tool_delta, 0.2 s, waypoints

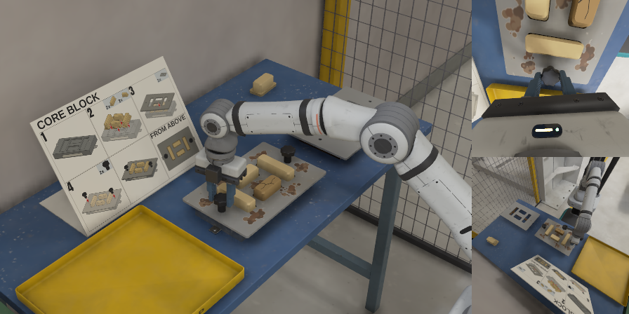R -40 1037 1238, 0 100 -1, 89 0 -45, 37. Base. Camera 1124, 0 59 80, 100 1 0

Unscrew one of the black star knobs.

R501502500500502439490 B500500500
